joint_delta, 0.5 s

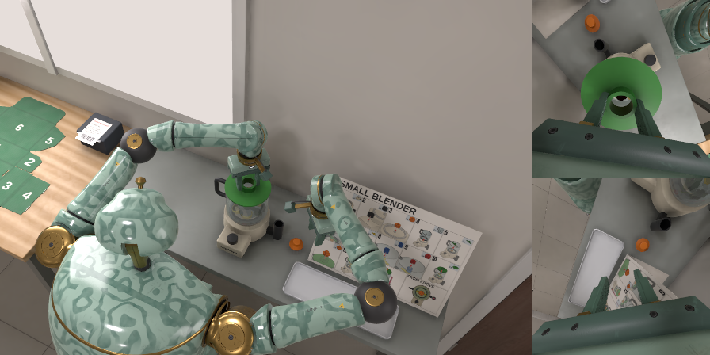R joints 137 59 -111 109 -108 115 -120, 463 -300 199, 0 0 -100, 77 64 0, 44. L joints 127 -4 -100 62 153 -112 147, 521 -59 222, 1 1 -100, -71 71 0, 46. Torso joints 252. Base. Camera -243 -409 1318, 58 22 -78, 42 -91 5

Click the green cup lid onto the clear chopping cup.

L491505503502497507494490 B500500500
